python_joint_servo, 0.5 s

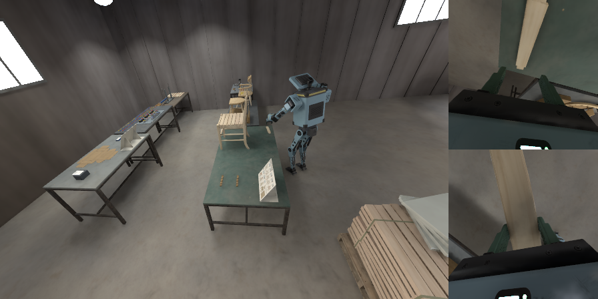R joints 102 55 -80 115 78 -115 -55, 424 -335 1140, 13 -36 -92, -94 -34 0, 56. L joints 44 22 -50 61 39 -48 4, 570 200 729, 43 -19 -88, 40 92 0, 70. Torso joints 513. Base. Camera -1647 1796 2104, 78 -25 -57, -38 -92 -12
right.servo_j([1.780, 0.960, -1.401, 2.005, 1.367, -2.000, -0.957])
right.gripper.move(0.056)
left.servo_j([0.774, 0.383, -0.871, 1.065, 0.686, -0.834, 0.076])
left.gripper.move(0.070)
torso.move(0.513)
base.move(0.000, 0.000, 0.000)

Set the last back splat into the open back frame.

right.servo_j([1.975, 1.012, -1.436, 2.119, 1.420, -1.998, -0.884])
right.gripper.move(0.047)
left.servo_j([0.779, 0.376, -0.693, 1.221, 0.556, -0.927, 0.051])
torso.move(0.467)
